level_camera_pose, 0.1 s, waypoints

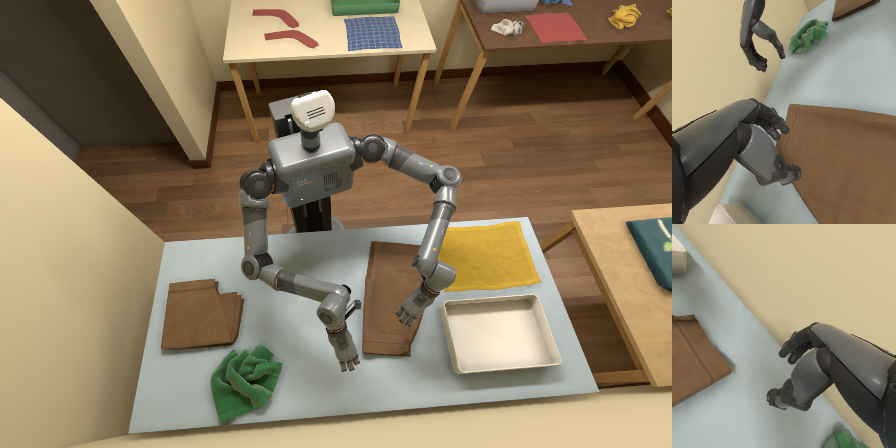R 37 1163 129, 0 100 -1, 36 -1 -93, 53, tips 17 12 123, 27 82 124, 6 82 125, -16 82 121. L 258 1181 274, 1 100 0, 68 -1 74, 52, tips 17 -12 124, 27 -81 124, 6 -81 125, -16 -81 121. Base. Camera 1329, 0 88 47, 100 0 0
R509791282500600499536499407053t500500500i500500500m500500500r500500500 L565795319501600500568499574052t500500500i500500500m500500500r500500500 B500500500

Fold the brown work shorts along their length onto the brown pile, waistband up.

R513792283500600499537499407050t500503500i500498500m500499500r500498500 L564796313501600500568499573051t500498500i500501500m500499500r500502500
